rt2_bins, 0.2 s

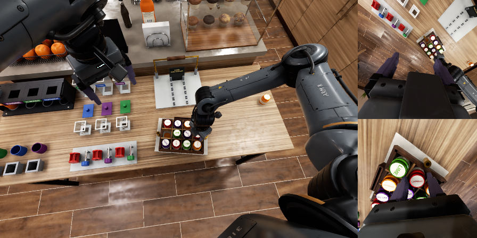R 357 -267 834, 0 0 -100, -100 -7 0, 49. L 508 -49 1244, 0 0 -100, 0 -100 0, 94. Base. Camera 207 -36 1605, 32 -24 -91, -60 -80 0

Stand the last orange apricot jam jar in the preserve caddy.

0 127 125 146 128 128 128 123 128 128 128 128 128 128 0 128 128 128
